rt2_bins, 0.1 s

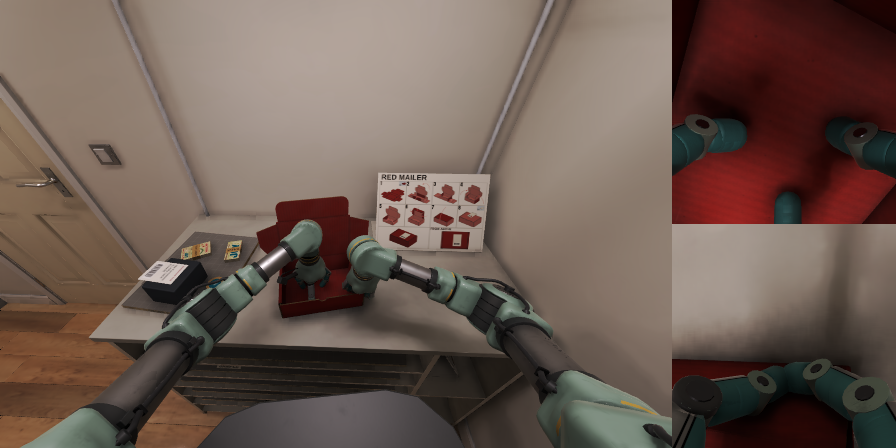R 534 -127 39, 31 -7 -95, -80 53 -30, 4, tips 0 -4 144, 5 3 146, -15 12 143. L 560 29 16, 1 0 -100, 51 86 1, 55, tips 0 37 145, 29 -17 144, -32 -16 145. Base. Camera 108 -9 634, 79 -7 -61, -9 -100 0

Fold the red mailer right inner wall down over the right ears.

0 128 128 128 128 128 128 194 128 128 128 128 128 128 128 128 128 129 127 132 128 127 128 144 128 125 127 124 130 128 129 129 128 128 128 128
